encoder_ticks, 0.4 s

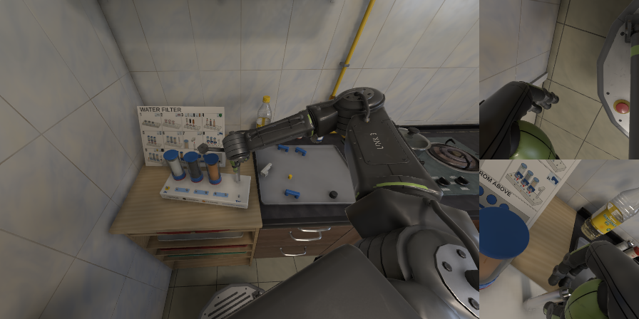R joints 99 42 -115 113 52 -80 109, 497 -206 967, -1 -2 -100, 87 -49 0, 22, tips 15 29 124, 24 63 125, 7 68 126, -10 41 59, -22 40 53. L joints 24 28 -123 59 58 -36 104, 28 257 493, -76 -24 -61, -39 -59 71, 96, tips 15 12 123, 21 -106 124, 4 -106 125, -13 -107 122, -28 -104 102. Torso joints 475. Base. Head -25 45. Camera 95 -34 1446, 64 -30 -71, -42 -91 0
3176,2524,739,3337,2640,1134,3286,22,15,29,124,24,63,125,7,68,126,-10,41,59,-22,40,53,2323,2369,648,2725,2710,1637,3227,96,15,12,123,21,-106,124,4,-106,125,-13,-107,122,-28,-104,102,475,0,0,2048,1764,2560

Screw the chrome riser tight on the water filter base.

3235,2664,661,3346,2676,1528,2757,21,15,28,124,24,64,125,6,66,125,-10,41,65,-22,39,58,2322,2368,648,2722,2712,1638,3225,96,15,12,123,21,-106,124,4,-106,125,-13,-107,122,-28,-104,102,476,0,0,2048,1765,2560
